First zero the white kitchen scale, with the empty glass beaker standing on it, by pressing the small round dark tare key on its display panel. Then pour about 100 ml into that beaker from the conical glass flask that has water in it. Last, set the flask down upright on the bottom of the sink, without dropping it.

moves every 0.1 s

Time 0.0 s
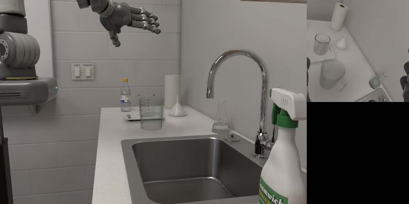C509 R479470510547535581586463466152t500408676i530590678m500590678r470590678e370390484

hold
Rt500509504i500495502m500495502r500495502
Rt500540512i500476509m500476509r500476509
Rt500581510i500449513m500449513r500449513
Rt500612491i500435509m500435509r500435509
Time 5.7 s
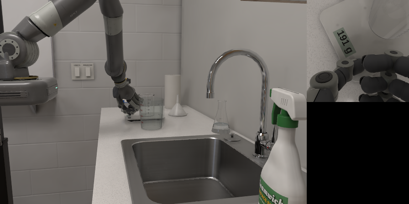C509 R464564588517587547594500466000t500500676i530514632m500514633r470514632e450425495

hold
R500502500
R500505500
R500506500
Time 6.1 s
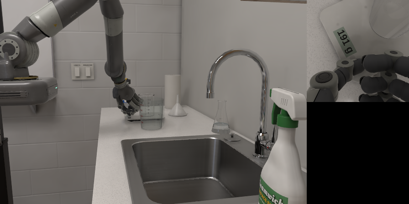C509 R464565588517587547594500466000t500500676i530514632m500514633r470514632e451427495

R500505500
R500505500
R500506500
R500506499
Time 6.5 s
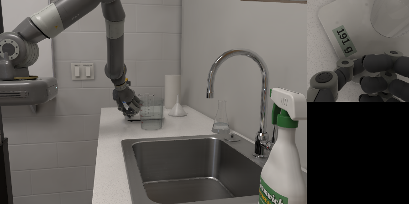C509 R464567588517587547594500466000t500501675i530514632m500514633r470514632e453429495

R500500500t500499501
R501500499
hold
Rt500499501
hold
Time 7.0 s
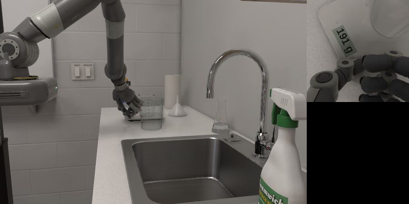C509 R464567588517587547594500466000t500501676i530514632m500514633r470514632e453429495

Rt500499501
R500500499
R500493499
R500483499
R500472500
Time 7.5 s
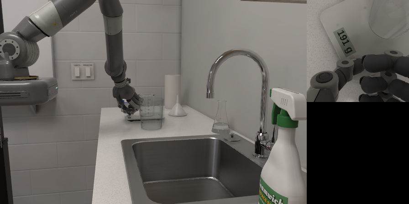C509 R464562588517587547594500466000t500500676i530514632m500514633r470514632e449425495

R499465500
R500474501
R500490501
hold
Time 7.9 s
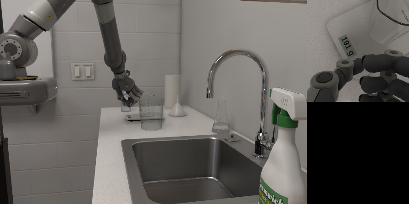C509 R464553588517587547594500466000t500500676i530514632m500514633r470514632e436413500

R501501499
hold
Rt500491503i500502509m500503509r500502509
Rt500464510i500519533m500519533r500519533
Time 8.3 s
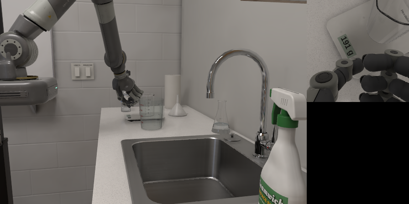C509 R464553588517587547594500466000t500496678i530516638m500515638r470516638e436413500

Rt500438508i500550545m500551545r500550545
Rt500426499i500569533m500569533r500569533
Rt500442493i500552513m500552513r500552513
Rt500461490
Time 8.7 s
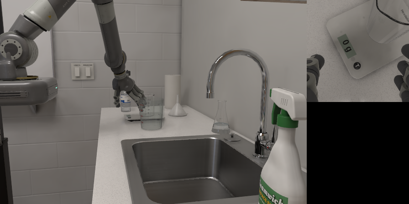C509 R464553588517587547594500466136t500423682i530582679m500582680r470582679e436413500

Rt500478492i500510498m500511498r500510498
Ri500507499m500507499r500507499
R500499500t500497498i500499499m500499499r500499499
R500491500500503500500t500509499i500488500m500488500r500488500
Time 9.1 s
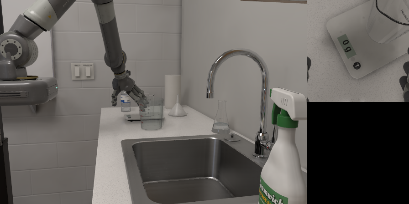C509 R464553588517587547594500465152t500410676i530586678m500587679r470586678e436413500

R499481500501506499500t500511500i500488500r500488500
R499477499501508498500t500511500i500489500m500489500r500489500
R502479497500508498500t500508500i500489500m500489500r500489500
R504480498500507499500t500507500i500489500m500489500r500489500
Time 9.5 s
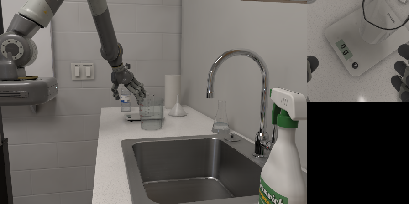C509 R465543587525586545589498455125t500423677i530571678m500571679r470571678e426406501

R503480499501507499500t500506500i500496500m500496500r500496500e471485506
R505478498501508498500t500507499i500497500m500496500r500497500e479489497
R515473491501511498500t500502500i500500499m500501500r500500499e484490488
R524469486501514498500t500503501i500495500m500496500r500495500e485490483
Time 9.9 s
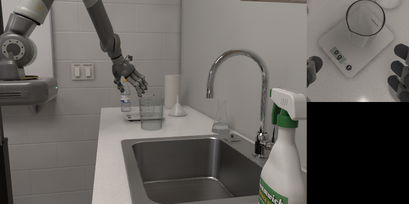C509 R470532585534584543581497442116t500428677i530566678m500567679r470566678e415400500

R531473483501516498500t500503500i500499500m500499500r500499500e488492487
R536480480501517497500t500505500i500497501m500498500r500497501e491496495
R541487478501517497500t500513500i500494500m500495500r500494500e496499500
R542492478501517497500t500500499i500499500m500500499r500499500e501501504
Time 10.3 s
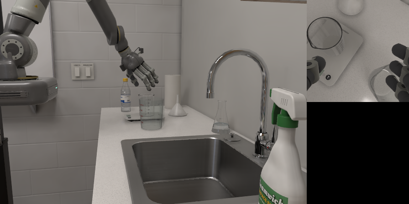C509 R487524575546582534564496423104t500436677i530562678m500563678r470562678e411398496

R542496477502517497500t500505500i500498500m500497500r500498500
R543499477502517496500t500496499i500504500m500503500r500504500
R543502478501517496500m500502500
R543504478501517497500
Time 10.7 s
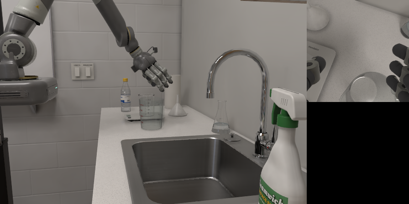C509 R506524565557579522541495409108t500433676i530564678m500565678r470564678e415400500

R543505478501517497500
R543505477501517496500
R542505478501516496500
R542506478501516496500
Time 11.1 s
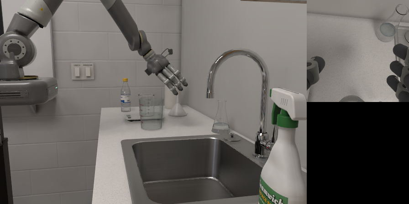C509 R525527555565576508517496402109t500433676i530565678m500565678r470565678e424405503

R543506478501517497500
R543506478501517497500
R542506478502517496500
R541506478502516496500
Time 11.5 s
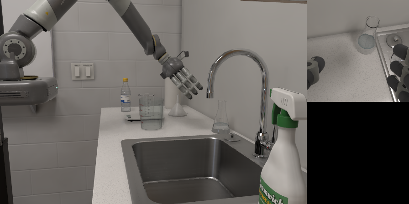C509 R544529544568573492491498400109t500433676i530565678m500565678r470565678e434413507

R536505481501514497500
R530504485500512498500
R521503490500508498500
R514502493500505498500
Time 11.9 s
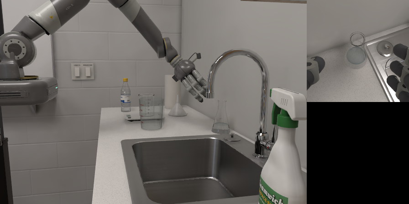C509 R556531538568571482475499403110t500433676i530565678m500565678r470565678e442421509

R507500496500503499500
hold
R500500500
hold
R501502500t500506500i500496500m500496500r500496500
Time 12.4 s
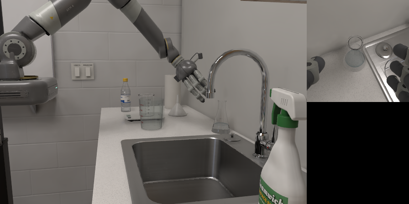C509 R557531537568571481473500404110t500433676i530565678m500565678r470565678e443423509

R505511499t500507500m500495500
R510522498i500496500m500495500r500496500
R516533497t500502500i500495500m500495500r500496500
R519540497t500501500m500495500r500495500
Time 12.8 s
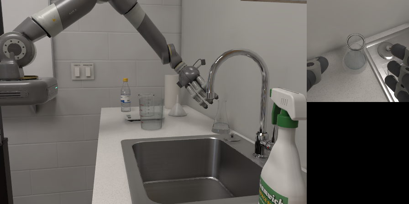C509 R562540537568571481473499404098t500438676i530560678m500560678r470561678e448429511

R520543496t500501500i500495500m500495500
R519541496t500503500i500495500m500495500r500495500
R515534497i500495500m500495500r500495500
R511526497t500504500i500495500m500495500r500495500
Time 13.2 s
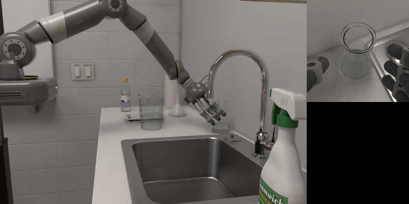C509 R570558535567571481473499404091t500440676i530555678m500554678r470555678e457444514

R508518498t500504500i500495500m500495500r500495500
R506512498t500504500i500495500m500495500r500495500
R503506499t500504500i500495500m500495500r500495500
Rt500505500i500495500m500495500r500495500
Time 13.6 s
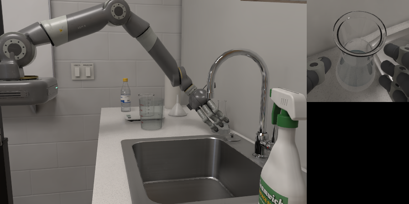C509 R572564534568571481473499404081t500444676i530549678m500548678r470549678e459449515

Rt500505500i500495500m500495500r500495500
Rt500505500i500495500m500495500r500495500
Rt500505500i500495500m500495500r500495500
Rt500505500i500495500m500495500r500495500
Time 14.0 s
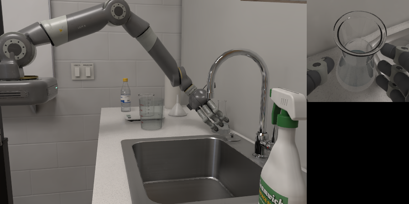C509 R572564534568571481473500404071t500449676i530543678m500543678r470544678e459449515

Rt500505500i500495500m500495500r500495500
Rt500505500i500495500m500495500r500495500
Rt500505500i500495500m500495500r500495500
Rt500505500i500495500m500499500r500495500
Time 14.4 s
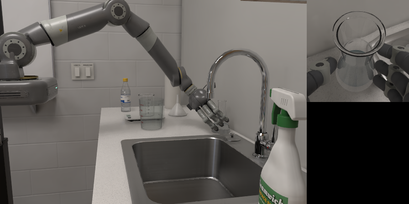C509 R572564534568571481473500404061t500454676i530538678m500538678r470539678e459449515

Rt500500499i500495500m500501500r500499500
Rt500499500i500494500
Ri500494500
Ri500494500
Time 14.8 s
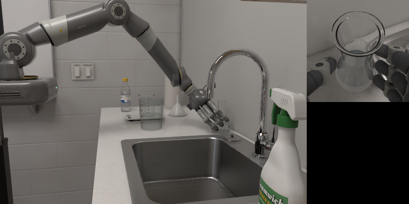C509 R572564534568571481473500404063t500453676i530531678m500539678r470538679e459449515

Ri500494500
Ri500494500
Ri500494500
Ri500494500
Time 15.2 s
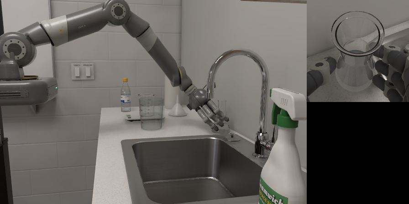C509 R572564534568571481473500404063t500453676i530525678m500539678r470538678e459449515

Rt500504499i500498499m500498499r500497499
Rt500513498i500495498m500493499r500493499
Rt500522496i500491496m500489498r500489498
Rt500523495i500489496m500489498r500488497
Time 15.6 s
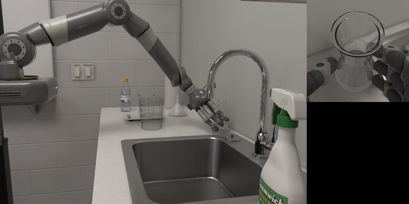C509 R572564534568571481473500404058t500455676i530523678m500537678r470537678e459449515

Rt500524495i500488496m500488498r500487497
Ri500488496r500486497
Rt500523495
hold
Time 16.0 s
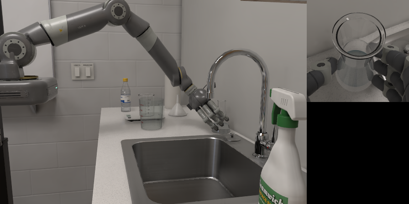C509 R572564534568571481473500404057t500456675i530523678m500536678r470536678e459449515

R499499500
R499492501
R498484502
R493475506i500488496m500487497r500491498
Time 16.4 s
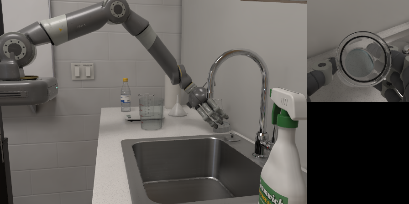C509 R572561535568571481473500404055t500458675i530521677m500537678r470532677e458447514

R485470512t500522495i500488497m500484496r500491498
R476468521
R469470527
R465473530
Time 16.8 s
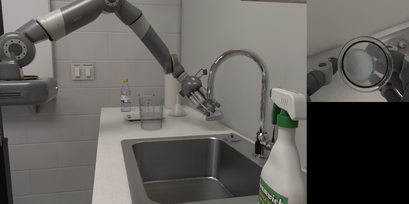C509 R562548543568571481474500404055t500459675i530521678m500537678r470532677e451435516

R464476531
R463478531
R462480532
R461481533
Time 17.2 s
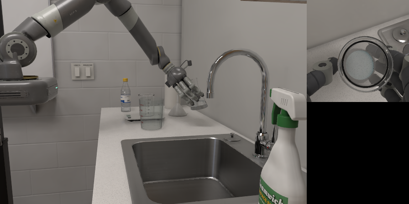C509 R546538557568571481474500404055t500459675i530521678m500537678r470532677e441426521

R461482533501501501500
R463483533504501503500
R464483534507502506500
R464482534510503508500
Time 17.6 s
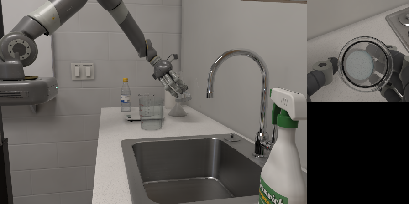C509 R529531572565575484472504404055t500459675i530521678m500537678r470532677e433420523

R464482535511503509500
R464481534511503509500
R465481534511502509500
R465480535512502509500
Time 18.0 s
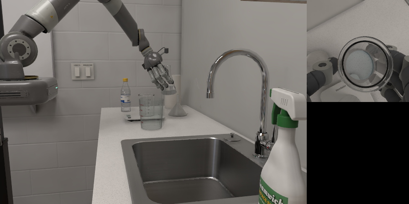C509 R513523587554584495467516407055t500459675i530521678m500537678r470532677e428414520

R465481535512503509500
R465483534511503509500
R465485535512503510500
R464487535512503510500e503499493
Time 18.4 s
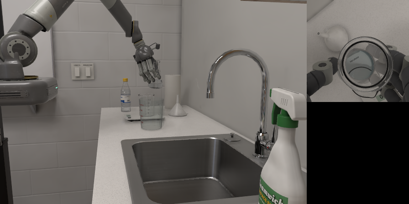C509 R497516603542590508460527412055t500459675i530521678m500537678r470532677e425412518

R464491535512503509500e511503491
R464498535513503510500e518508490
R465505535514503511500e518510493
R471517529514503511500e520513495
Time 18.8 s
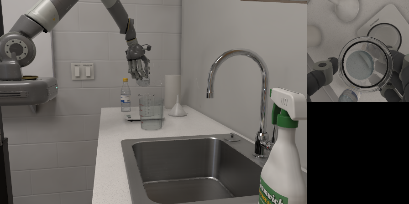C509 R481515619529593524451536421055t500459675i530521678m500537678r470532677e431414515

R477527524514503511500e524516494
R487530516514502510500
R494529508512502509500
R498524503510502508500
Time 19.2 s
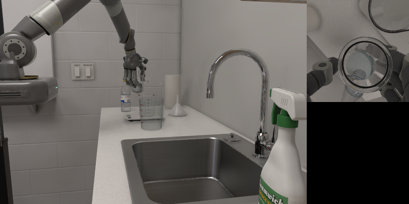C509 R474528627517590540442542430055t500459675i530521678m500537678r470532677e440421513

R499519502508502506500
R500511501505501503500
R501504499502500501500
R500499499
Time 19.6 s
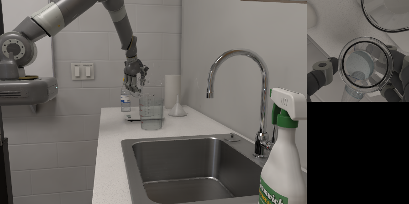C509 R474533627513587547438544435055t500459675i530521678m500537678r470532677e444424511

hold
hold
R501499500502500503500
R502499501504500505500
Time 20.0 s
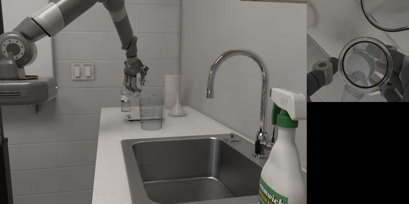C509 R473533628511587548438544435055t500459675i530521678m500537678r470532677e445425510

R504499500506501507500t500521495m500483496r500492499e519516483
R503498501508501509500e525523477
R504498501508501509500
R504498500508501509500e525528476
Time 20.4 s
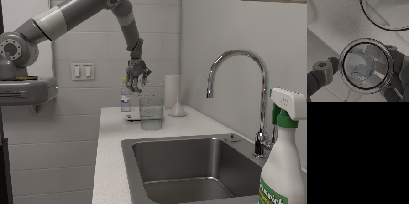C509 R475533628502583556431542441055t500459675i530521678m500537678r470532678e454433502

R504498500508501509500e526534474
R505498500508501509500
R504498500507501508500
R503498500505500506500e513524486
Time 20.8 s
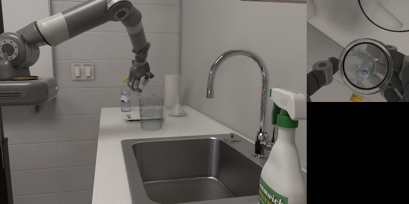C509 R477532629492576565425539446055t500459675i530521678m500536678r470532678e463446493

R501498500503500504500
Rt500523495i500488496m500485497r500489497
R499499500
hold
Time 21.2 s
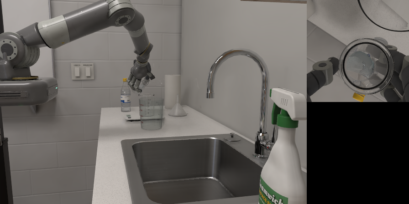C509 R477532629490574567424538447055t500459675i530521678m500537678r470532678e465450490

hold
hold
hold
hold
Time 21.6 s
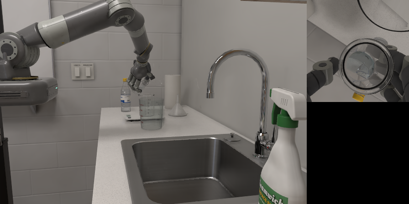C509 R477532629490574567424538447055t500459675i530521678m500537678r470532678e465450490

hold
hold
hold
hold
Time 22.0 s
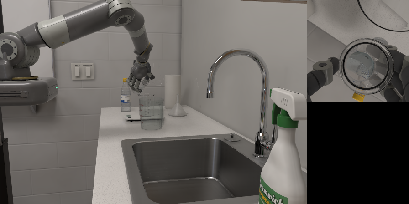C509 R477532629490574567424538447055t500459675i530521678m500537678r470532678e465450490

hold
hold
hold
hold
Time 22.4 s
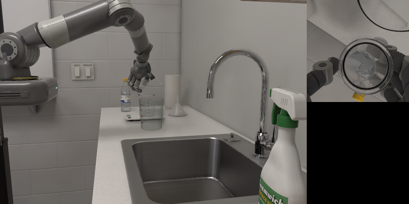C509 R477532629490574567424538447055t500459675i530521678m500537678r470532678e465450490

R500499499506500502500
R500499499511500505500
R502499497511500505500t500522494i500487496r500490498
R502497498509500504500
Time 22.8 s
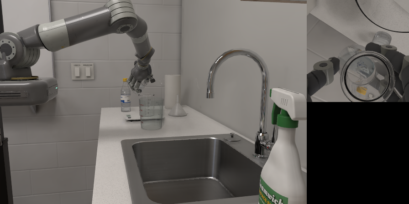C509 R477531629486565575422540452054t500460675i530520678m500537678r470529677e469459484

R499497499508500503500
R500498499507500503500
R501497498507500503500
R501497498507500503500
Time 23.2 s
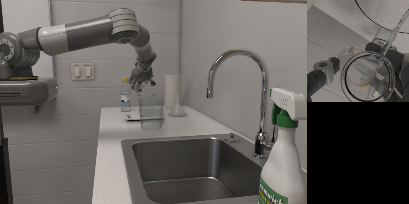C509 R477530629484555582420541456054t500460675i530520678m500537678r470529678e471469477

R500497498507500504500
R500497498507500504500
R501496498507500503500
R501496497507500502500
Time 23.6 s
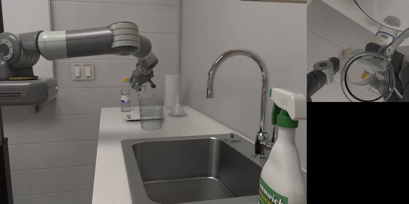C509 R478529628481546587418541461054t500460675i530520678m500537678r470529678e472480472

R500495498506500502500
R500496498505500503500
R500497499
hold
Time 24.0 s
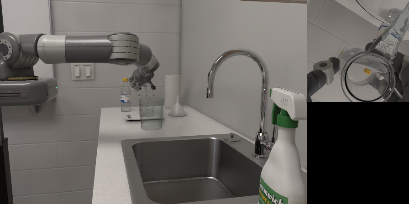C509 R478527627480539590416541463054t500460675i530520678m500537678r470529678e472487469

hold
hold
hold
hold
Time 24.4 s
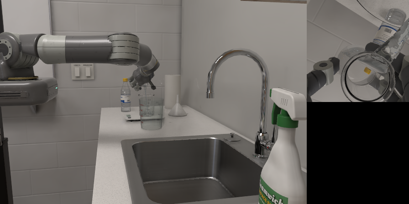C509 R478527627480539590416541463054t500460675i530520678m500537678r470529678e472487469

hold
hold
hold
hold
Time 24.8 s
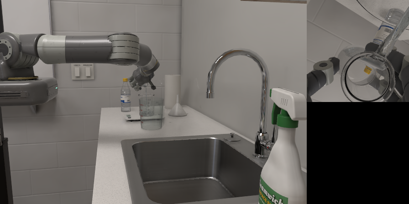C509 R478527627480539590416541463054t500460675i530520678m500537678r470529678e472487469

hold
hold
hold
hold
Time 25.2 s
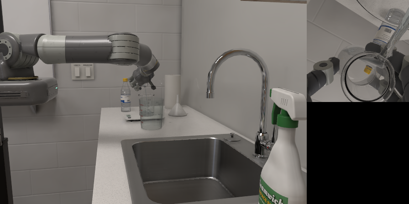C509 R478527627480539590416541463054t500460675i530520678m500537678r470529678e472487469

hold
hold
hold
hold
